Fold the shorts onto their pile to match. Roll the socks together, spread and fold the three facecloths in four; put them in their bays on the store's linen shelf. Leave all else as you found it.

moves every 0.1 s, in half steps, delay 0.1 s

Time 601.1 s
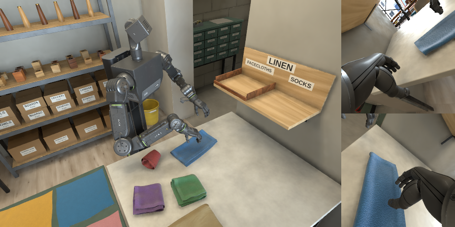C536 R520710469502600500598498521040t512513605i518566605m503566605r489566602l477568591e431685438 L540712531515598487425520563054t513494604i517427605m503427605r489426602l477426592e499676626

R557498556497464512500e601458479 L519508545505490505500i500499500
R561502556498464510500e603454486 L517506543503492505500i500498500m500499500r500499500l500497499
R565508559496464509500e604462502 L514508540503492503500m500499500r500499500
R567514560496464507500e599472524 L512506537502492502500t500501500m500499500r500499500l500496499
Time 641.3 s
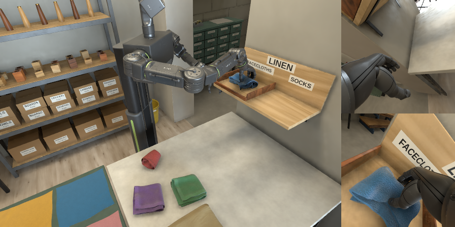C536 R598640512502600501588498547038t513514604i518564606m503565605r489566601l476565592e519605454 L567688563512599494411514543060t513497604i518424605m503425605r489424602l477423591e508634643

R502502500t500491499i500509499m500508499r500504500l500506500
Rt500492500i500508500m500507500r500504500l500505500
R500500500t500492500i500508500m500507500r500505500l500505500
R500500500t500492500m500503501r500506500
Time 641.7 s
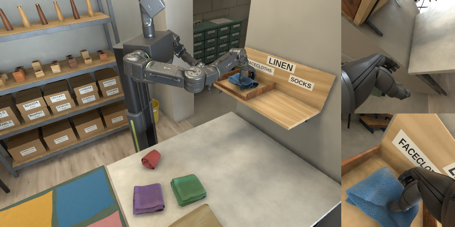C536 R599640512502600501588498547055t513506604i518573605m503573604r489569602l477571592e519605454 L567688563512599494411514543060t513497604i518424605m503425605r489424602l477423591e508634643

R500500500i500500501m500500501l500502500
Rt500493499i500500501m500501500r500505500l500505498
R500502502
Rt500495500i500502500m500503500r500504500l500505498
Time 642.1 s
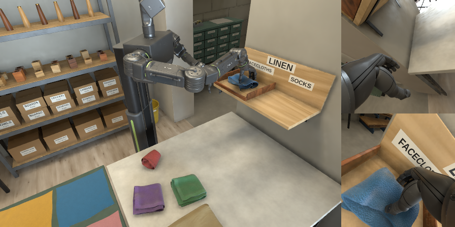C536 R599640513501600501588498547066t513497604i518577606m503576605r489576602l477576591e519605455 L567688563512599494411514543060t513497604i518424605m503425605r489424602l477423591e508634643

R500500502r500503500
R500500500t500497500i500504499m500504500r500504500l499506498
R500500500r500504500
R500502500t500498500i500504500m501504500r500504500l500504498
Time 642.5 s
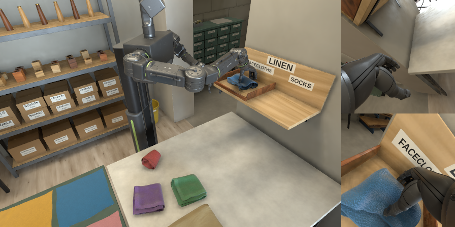C536 R600640513501600501588498547074t513493604i518580605m503580605r489580602l477581590e519605456 L567688563512599494411514543060t513497604i518424605m503425605r489424602l477423591e508634643

R500502500t500497500i500504500m501504500r500504500l500503499
R502500500t500499500i500502500r500502500
R502500500t501497499i500503500m500504500r500504500l500503499
Rt501498499
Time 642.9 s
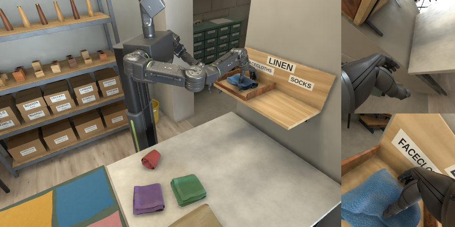C536 R600641513501600501588498547080t512491604i518584605m504584605r489584602l476584588e520605456 L567688563512599494411514543060t513497604i518424605m503425605r489424602l477423591e508634643

R500502500
Rt500501500
Rt500502500
Rt500503501
